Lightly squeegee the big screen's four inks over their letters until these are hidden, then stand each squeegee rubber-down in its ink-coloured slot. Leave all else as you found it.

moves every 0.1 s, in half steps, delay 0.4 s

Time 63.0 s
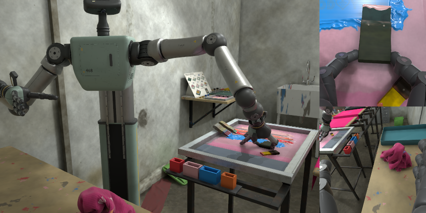C511 R383540485590517459457508410126t500425645i523574647m500574647r477574647e309562579 L612600522542579545572501430042t500534644i523403634m500473646r477403634e556488532

hold
L503492506500502502500i500506503r500507504
L509478511499506504500
L515468520499514508500i500505502r500507504
L520464529498520512500i500504502r500507504e518458547
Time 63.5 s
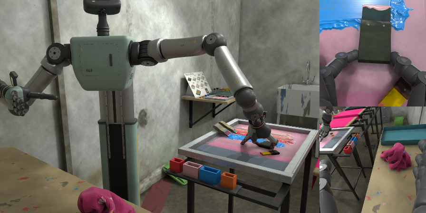C511 R383540485590517459457508410126t500425645i523574647m500574647r477574647e309562579 L612600522542579545572502431042t500533644i523414641m500473646r477408637e556489532

L524464535498524512500e511446542
L527468540496528512500i500502501r500506503e503440537
L530474544496532512500e501440540
L534480549497534510500
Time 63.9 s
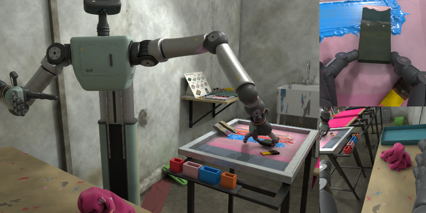C511 R383540484590517459457508410126t500425645i523574647m500574647r477574647e309562579 L614597523541580544569504428042t500533644i523419644m500473646r477414640e559485538

L534486549497536508500
L532488549497536508500
L532488547497534508500
L532486545497534510500
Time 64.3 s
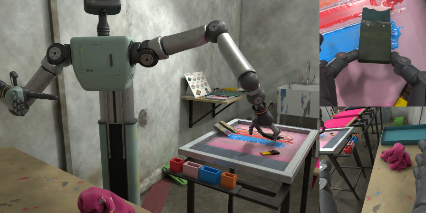C511 R383540485590517459457508410126t500425645i523574647m500574647r477574647e309562579 L620590531541585532550508414042t500533644i523422645m500473646r477421644e560473547

L532486545498536512500
L532486545500534512500
L534486545502534514500
L534488545504532517500e509506523
